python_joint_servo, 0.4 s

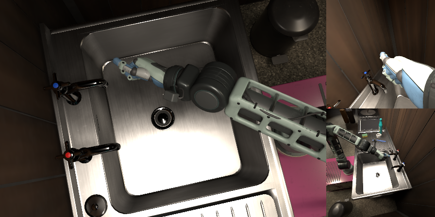R joints 92 -18 56 108 44 20 36, 817 -264 1171, 82 20 -54, 24 -97 2, 0, tips 46 84 65, 19 42 53, 5 42 54, -10 40 53, -24 38 49. Camera 763 -84 1959, -3 -13 -99, -98 21 0
arm.servo_j([1.605, -0.318, 0.985, 1.878, 0.773, 0.356, 0.632])
arm.gripper.move(0.000)
arm.move_thumb(0.046, 0.084, 0.065)
arm.move_index(0.019, 0.042, 0.053)
arm.move_middle(0.005, 0.042, 0.054)
arm.move_ring(-0.010, 0.040, 0.053)
arm.move_little(-0.024, 0.038, 0.049)

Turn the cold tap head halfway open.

arm.servo_j([2.082, -0.420, 1.401, 1.727, 0.556, 0.450, 0.925])
arm.move_index(0.019, 0.042, 0.051)
arm.move_middle(0.005, 0.043, 0.051)
arm.move_ring(-0.010, 0.040, 0.050)
arm.move_little(-0.024, 0.038, 0.048)
